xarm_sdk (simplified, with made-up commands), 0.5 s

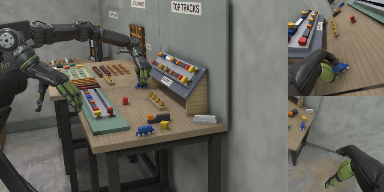R 501 -318 206, 0 0 -100, 96 29 0, 96, tips 15 -12 123, 21 106 124, 4 106 125, -13 107 122, -28 104 102. L 386 630 30, 2 -2 -100, -73 68 -3, 15, tips 15 -31 124, 24 -61 125, 7 -61 125, -10 -40 64, -21 -40 57. Base. Camera 1094 -1170 516, -35 89 -28, 94 35 -6
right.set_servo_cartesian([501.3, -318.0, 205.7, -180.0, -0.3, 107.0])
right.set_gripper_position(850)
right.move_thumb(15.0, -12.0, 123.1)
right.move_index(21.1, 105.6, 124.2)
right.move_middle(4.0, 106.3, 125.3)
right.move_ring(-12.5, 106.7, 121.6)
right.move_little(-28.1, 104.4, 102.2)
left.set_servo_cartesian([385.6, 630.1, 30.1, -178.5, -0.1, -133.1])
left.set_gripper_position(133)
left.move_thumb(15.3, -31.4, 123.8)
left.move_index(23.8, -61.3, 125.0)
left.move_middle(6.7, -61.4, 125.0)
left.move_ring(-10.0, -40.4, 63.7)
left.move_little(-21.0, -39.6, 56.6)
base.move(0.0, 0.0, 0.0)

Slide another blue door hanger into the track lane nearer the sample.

right.set_servo_cartesian([501.2, -318.2, 205.7, -180.0, -0.4, 107.0])
left.set_servo_cartesian([385.7, 600.9, 75.3, -178.4, 0.0, -138.7])
left.set_gripper_position(0)
left.move_thumb(17.0, -51.6, 117.2)
left.move_index(22.5, -51.5, 122.1)
left.move_middle(6.2, -51.7, 121.3)
left.move_ring(-9.9, -40.3, 59.1)
left.move_little(-20.9, -39.6, 53.6)
base.move(0.1, 0.0, 0.0)
